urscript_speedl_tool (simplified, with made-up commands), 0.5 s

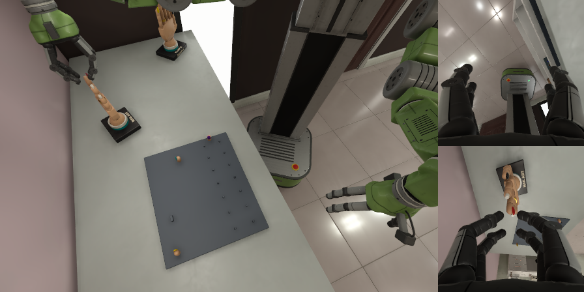R -381 385 441, 9 96 -27, 89 5 46, 22, tips 19 -19 147, 18 18 147, -18 17 147, -18 -17 147. L 360 536 108, 0 100 0, -97 0 24, 126, tips 18 74 147, 18 -74 147, -18 -74 147, -18 74 147. Base. Camera 638, -1 87 48, 100 1 0

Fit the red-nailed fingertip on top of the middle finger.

right: speedl(in_tool([-0.001, 0.009, -0.012, -0.22, -0.02, -0.46]), a=5)
right: rq_move(212)
right: set_thumb([0.000, 0.000, 0.000])
right: set_index([0.000, 0.000, 0.000])
right: set_middle([0.000, 0.000, 0.000])
right: set_ring([0.000, 0.000, 0.000])
left: speedl(in_tool([0.000, 0.000, 0.000, 0.00, 0.00, 0.00]), a=5)
left: rq_move(0)
left: set_thumb([0.000, 0.000, 0.000])
left: set_index([0.000, 0.000, 0.000])
left: set_middle([0.000, 0.000, 0.000])
left: set_ring([0.000, 0.000, 0.000])
set_base([0.000, 0.000, 0.000])
